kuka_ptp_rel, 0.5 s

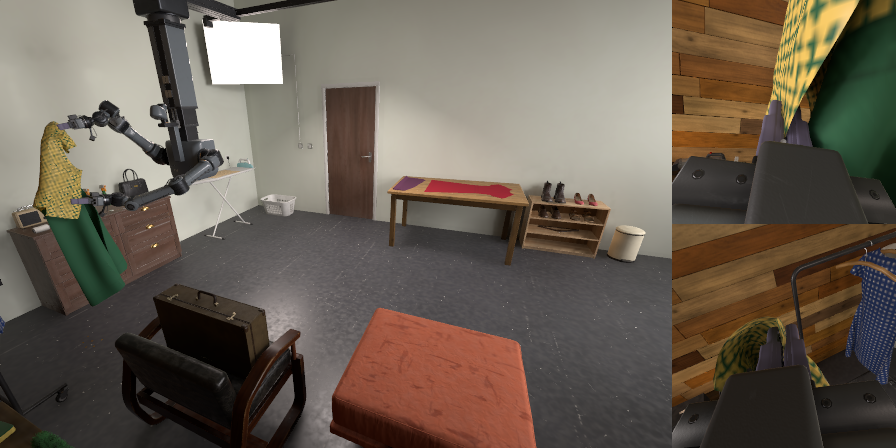R joints 137 10 -106 65 -81 -33 160, 697 -164 1237, 89 -42 -17, -43 -90 0, 7. L joints 70 2 -96 59 42 -36 63, 760 -101 867, 95 -25 21, -25 -97 0, 7. Torso joints 589. Base. Camera 1733 1770 1314, -87 -33 -37, -34 94 -2

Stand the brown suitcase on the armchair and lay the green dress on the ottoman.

R: GRIP(0.0)
L: PTP_REL {A1 0.05, A2 0.07, A3 0.04, A4 0.18, A5 -0.01, A6 -0.09, A7 -0.09}
L: GRIP(0.0)
